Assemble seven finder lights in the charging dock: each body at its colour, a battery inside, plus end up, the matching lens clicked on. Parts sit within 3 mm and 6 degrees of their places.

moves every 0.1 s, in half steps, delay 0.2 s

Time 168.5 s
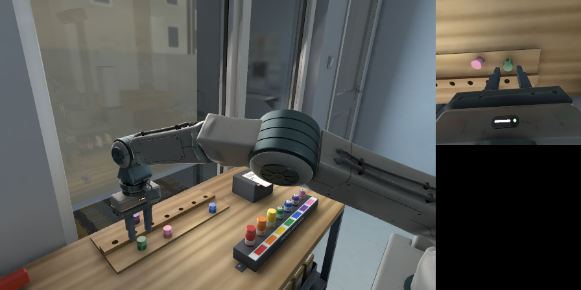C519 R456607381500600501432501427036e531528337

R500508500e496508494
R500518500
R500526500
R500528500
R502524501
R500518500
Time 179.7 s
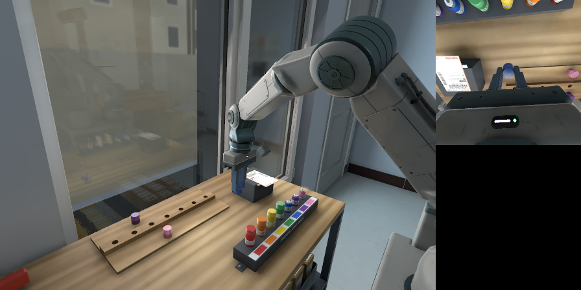C519 R528592420500600500432500427025e559492348

R610488486
R607496487
R600510488
R584526490
R551532495
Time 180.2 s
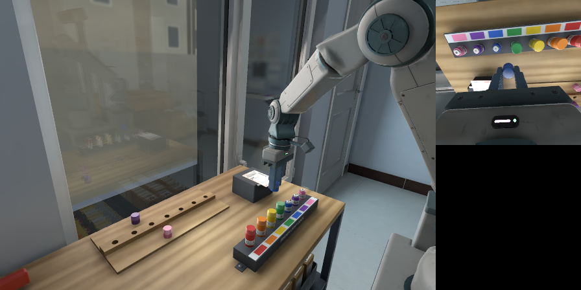C519 R558591417500600500432500426025e574482346

R521528498
R504518500
R500508500
hold
hold
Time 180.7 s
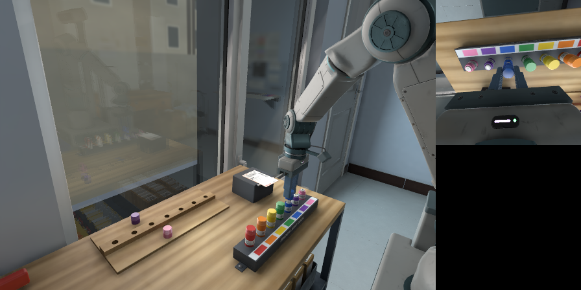C519 R563596417500600500432500427025e574482349

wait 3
R500506500
R500510500
R500516500
R500518500
R500520500
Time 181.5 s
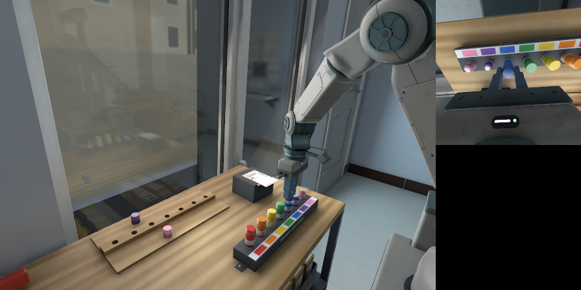C519 R563597417500600500432500427025e573483350

R498518499
R500516500
R500514500
R500516500
hold
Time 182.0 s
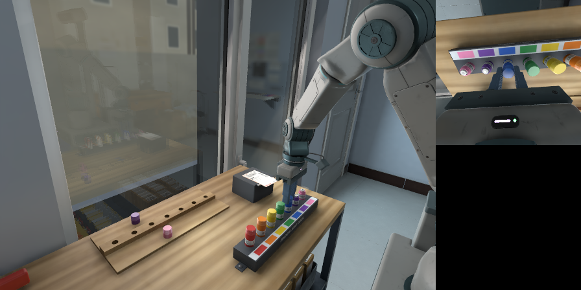C519 R563601417500600500432500427025e572484351

R501514498
hold
R499506497
R499498497
hold
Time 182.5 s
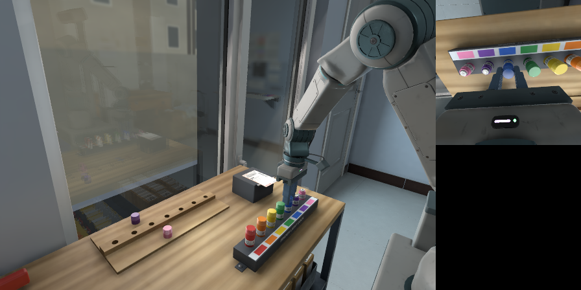C519 R563602417500600500432500427025e571484351

R501498498500500500500
hold
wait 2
R500500500500500500511
hold
hold
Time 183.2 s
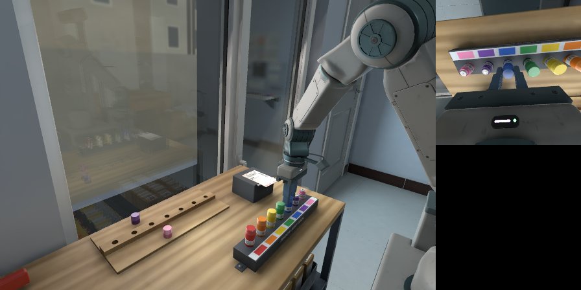C519 R563601417500600500432501427029e572484351

hold
hold
hold
R500480500
R498458499
R489442500
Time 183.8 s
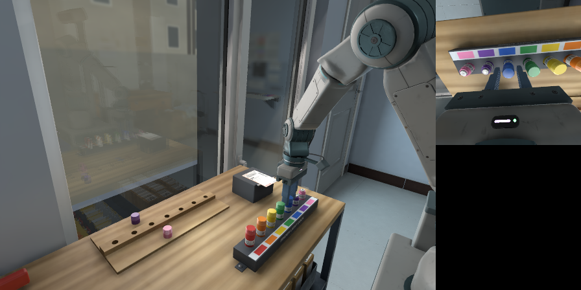C519 R563600417501600500432501427036e572483350

R472440498
R440454497500500500500
R408474494502500501500
R390490492503500503500e454522481
R387498493505500504500
